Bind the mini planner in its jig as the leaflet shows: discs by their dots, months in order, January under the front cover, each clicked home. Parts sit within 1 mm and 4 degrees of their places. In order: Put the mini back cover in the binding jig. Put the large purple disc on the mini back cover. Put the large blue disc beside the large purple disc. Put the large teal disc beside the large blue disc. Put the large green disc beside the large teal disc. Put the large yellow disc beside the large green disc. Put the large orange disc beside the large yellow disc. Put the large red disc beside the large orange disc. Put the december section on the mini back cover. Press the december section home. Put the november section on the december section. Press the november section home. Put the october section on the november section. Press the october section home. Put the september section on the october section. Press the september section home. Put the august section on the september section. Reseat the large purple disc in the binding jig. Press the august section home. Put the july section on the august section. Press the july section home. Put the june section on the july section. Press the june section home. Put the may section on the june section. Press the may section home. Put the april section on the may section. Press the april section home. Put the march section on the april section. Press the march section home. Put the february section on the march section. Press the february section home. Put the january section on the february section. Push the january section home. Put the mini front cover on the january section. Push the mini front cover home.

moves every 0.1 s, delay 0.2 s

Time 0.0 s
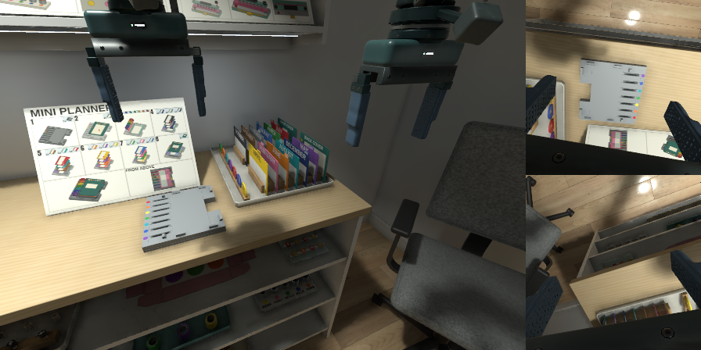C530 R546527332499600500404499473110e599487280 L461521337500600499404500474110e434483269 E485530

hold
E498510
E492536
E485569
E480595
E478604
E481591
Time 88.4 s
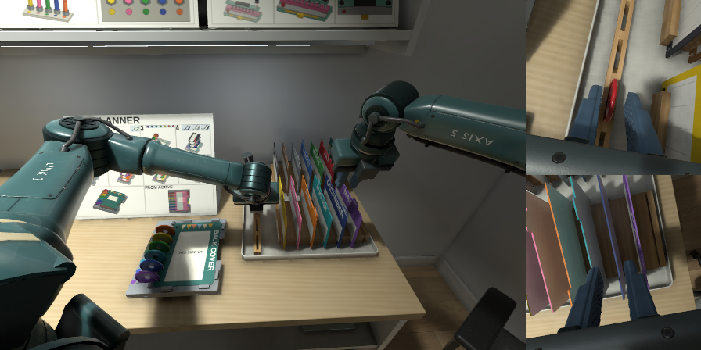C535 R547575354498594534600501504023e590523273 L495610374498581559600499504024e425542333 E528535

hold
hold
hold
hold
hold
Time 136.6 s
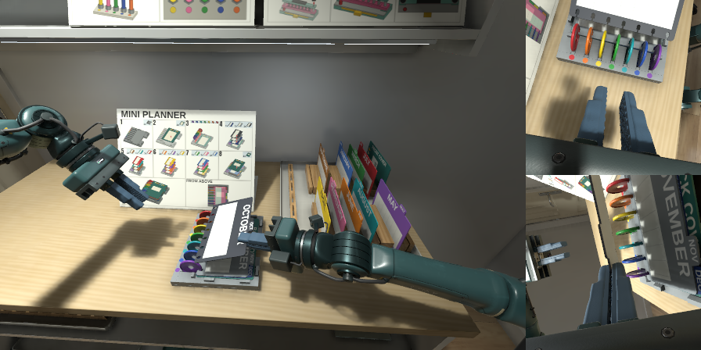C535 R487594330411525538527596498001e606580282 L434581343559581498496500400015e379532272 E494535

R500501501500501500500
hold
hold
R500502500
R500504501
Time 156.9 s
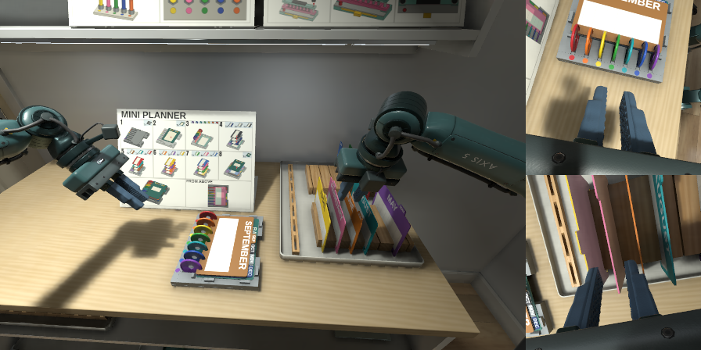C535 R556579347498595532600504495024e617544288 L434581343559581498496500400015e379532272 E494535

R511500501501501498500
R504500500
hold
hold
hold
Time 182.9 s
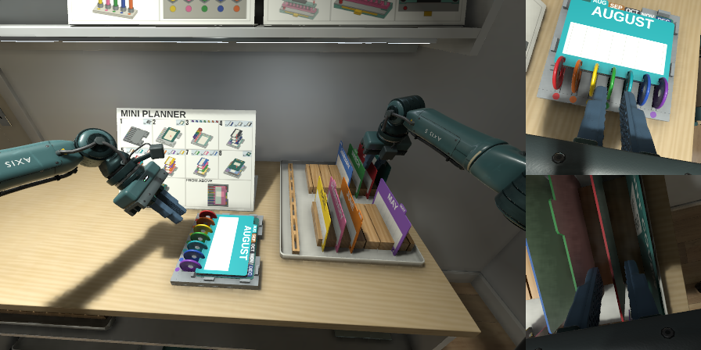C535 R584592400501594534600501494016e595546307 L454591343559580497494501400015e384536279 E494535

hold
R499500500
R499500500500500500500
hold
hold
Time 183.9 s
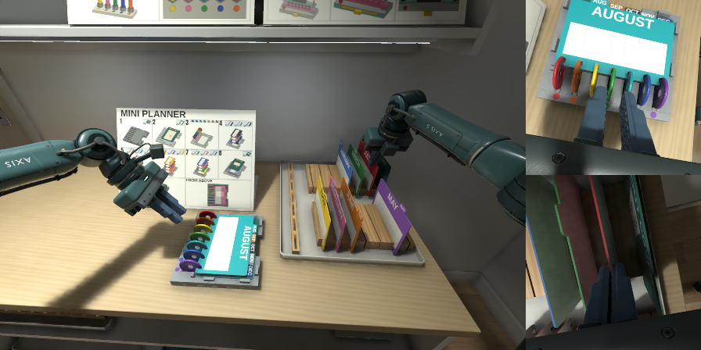C535 R584586399502594534600500494001e596542307 L454591343559580497494501400015e384536279 E494535

R509453481513503517500
R506453477514503520500
R499456475514502520500
R484468474510501516500
R469483473504500511500
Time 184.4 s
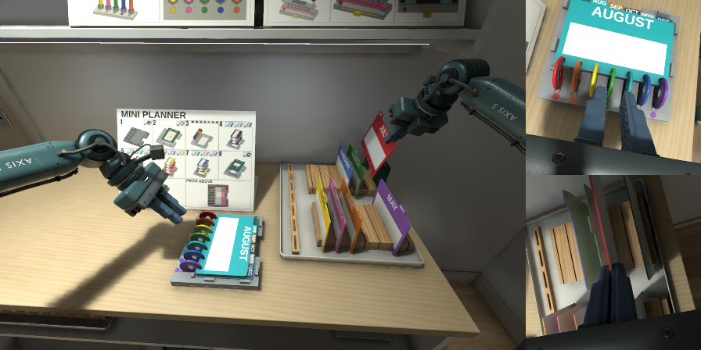C535 R587561391479582554595530493001e616540290 L454591343559580497494501400015e384536279 E494535

R456497474499499507500
R450506474497498504500
R448509474496498503500
R448508474496498503500
R447508473496497503500
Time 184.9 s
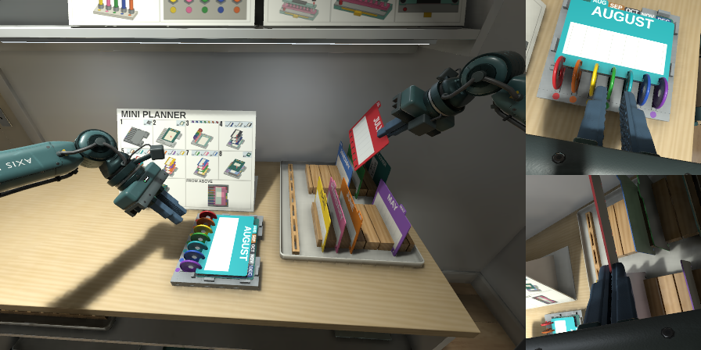C535 R566556376466575556589545495001e620542284 L454591343559580497494501400015e384536279 E494535

R447509473496497503500e491499512
R447509474496497503500
R448508474496497503500
R448508474496498503500
R448508474496498503500
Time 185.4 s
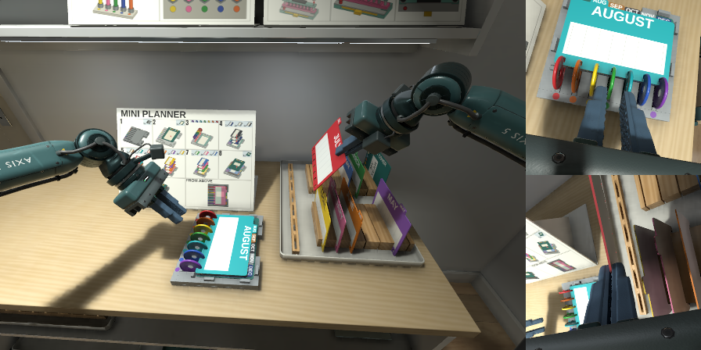C535 R537560361459577549587549495001e615542291 L454591343559580497494501400015e384536279 E494535

R448508474496497502500
R448508474496497503500
R450510474496498504500
R454513476497498506500
R462518479498498512500
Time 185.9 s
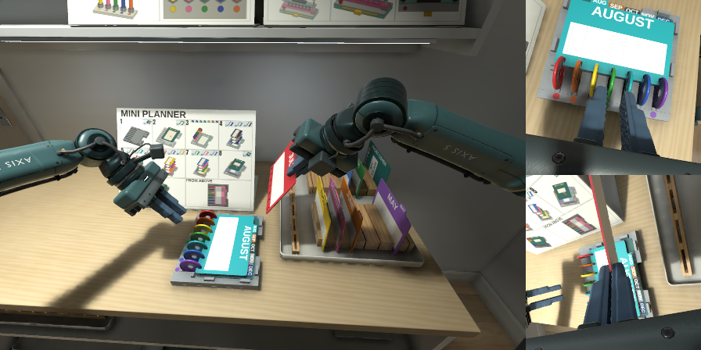C535 R509565347453578541585553495001e601545303 L454591343559580497494501400015e384536279 E494535

R472524481499498519500e505527491
R481531484500499524500
R487535486501500528500
R488536486502500529500
R489534486502499528500
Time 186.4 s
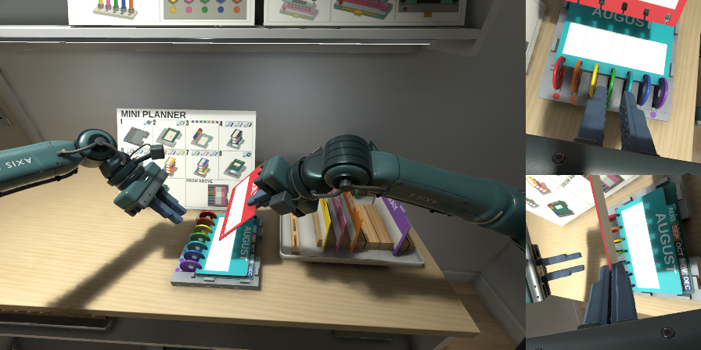C535 R492579336430561538564576495001e603563297 L454591343559580497494501400015e384536279 E494535

R490529489502499523500
R493522492501500517500
R495512495500500510500
R498505498500500504500
hold
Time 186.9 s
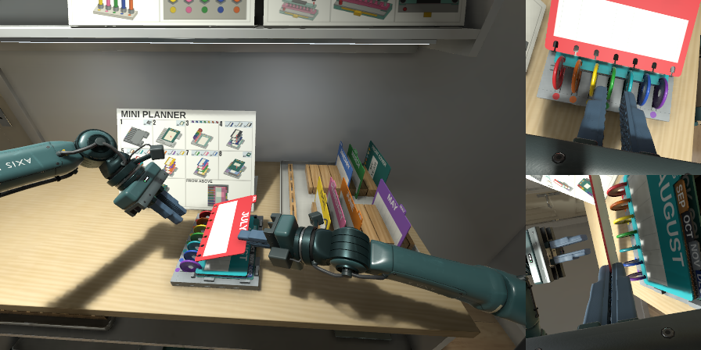C535 R487594330412526538528596497001e606581282 L454591343559580497494501400015e384536279 E494535

hold
R500500500
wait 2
R500502500
R500504501501500500500
R501505501
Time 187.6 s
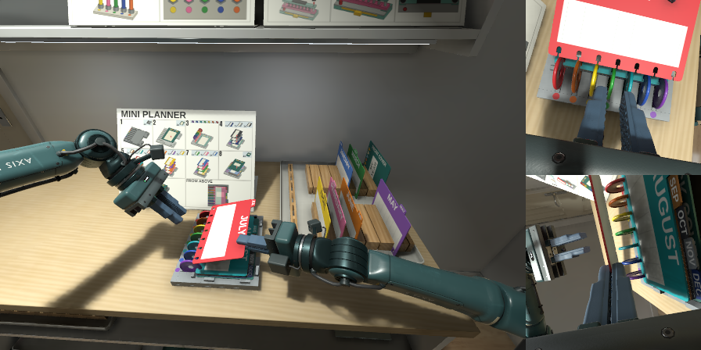C535 R487595330411525539526597498001e606582282 L454591343559580497494501400015e384536279 E494535

R501506500
R500510500
R499513500e497509493
R500514500
R500512500
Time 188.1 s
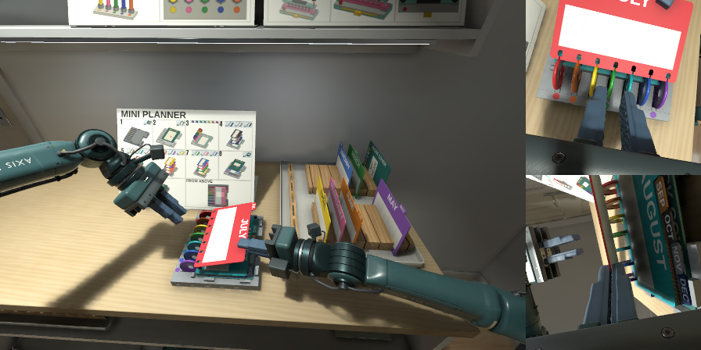C535 R487601331411524539526597498001e605584280 L454592343559580497494501400015e384536279 E494535

R500508500
R500503500500500500522
hold
hold
hold
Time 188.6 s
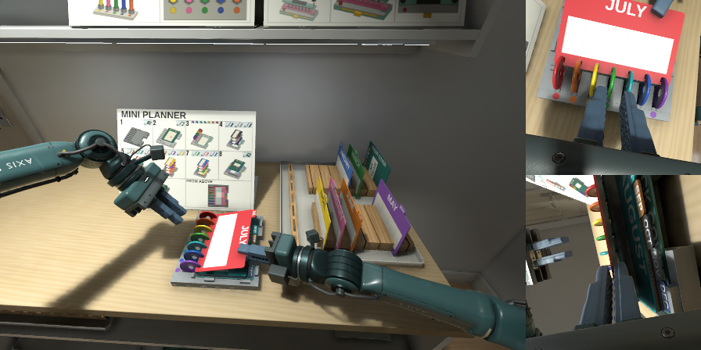C535 R487604331411524539526597498014e604586279 L454592343559580497494501400015e384536279 E494535

hold
R500501500500500497500
R499502500499500492500
R498502500499500483500
R499503500499500475500e489489525
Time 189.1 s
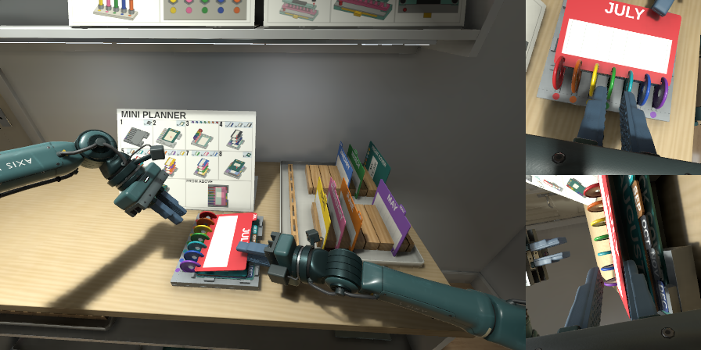C535 R487604331413530539531595498023e604585280 L454592343559580497494501400015e384536279 E494535

R502503500499500475500
R504503500499500480500
R507502499499500488500
R511501500
R512500499
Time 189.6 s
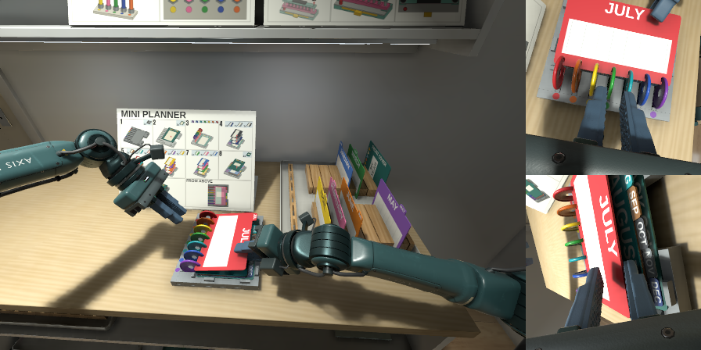C535 R488605330429560538564577497023e599580290 L454591343559580497494501400015e384536279 E494535

R510498499
R505490500
R502484503498499498500
R498487508495496492500
R494493513491493487500
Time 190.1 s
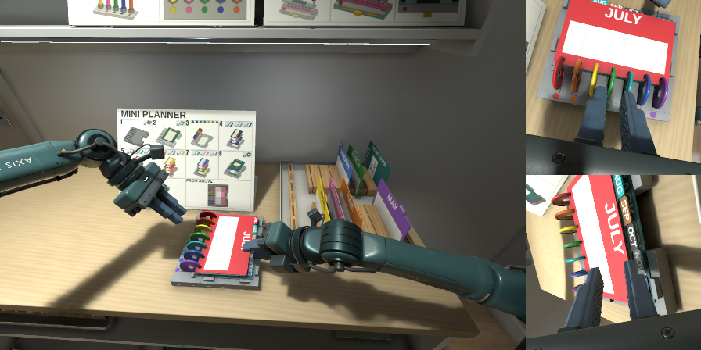C535 R492601331430561537565576496023e602577290 L454591343559580497494501400015e384536279 E494535

R492498518486491482500
R492500521484489478477
R493499518486490480500
R495498513489492485500
R498499507494496491500
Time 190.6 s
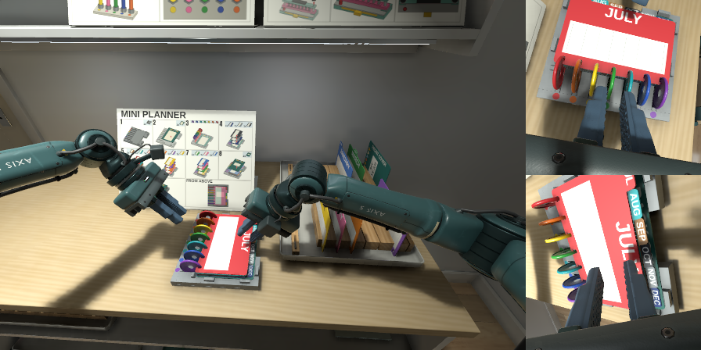C535 R489599340451587509587550494013e585564308 L454591343559580497494501400015e384536279 E494535

R499500503498499497500
hold
R500500500500500500500
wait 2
R494502501
R485505501
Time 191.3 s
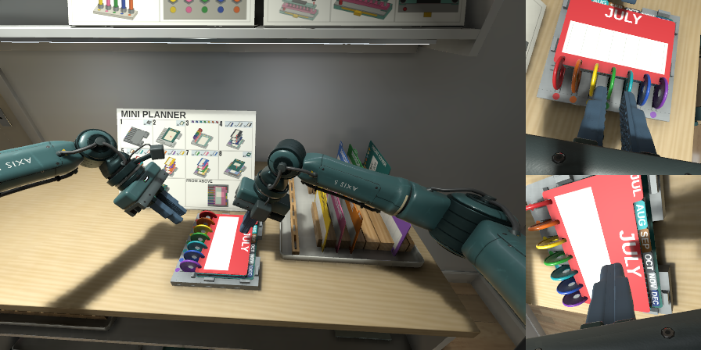C535 R488599342458591502590542495000e579562311 L454591343559580497494501400015e384536279 E494535

R473509501
R464513502
R467516502
R475518501
R486518501
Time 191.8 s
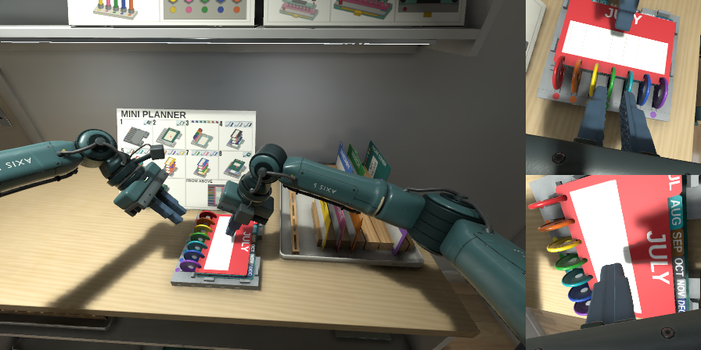C535 R475604342458591502590542495000e566564313 L454591343559580497494501400015e384536279 E494535

R494517500
R498514500
R498517500
R497517500
hold
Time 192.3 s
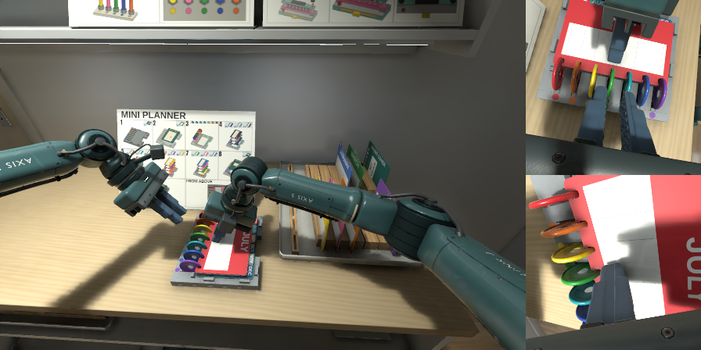C535 R470610343457590503590543495000e562566313 L453591343559580497494501400015e384536280 E494535

R498513500
R499507500
R500493500
R502478500500500500524
R509468501501500499500
R520469501502500498500
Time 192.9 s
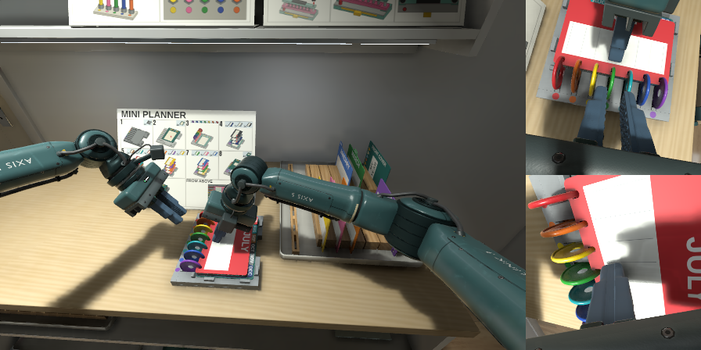C535 R470607342458591502591542495000e563564313 L454591343559580497494501400015e384536279 E494535

R534474503503501496500
R546476504504502493500
R554477504505501492500
R557477504505501492500
R559477505506502491500
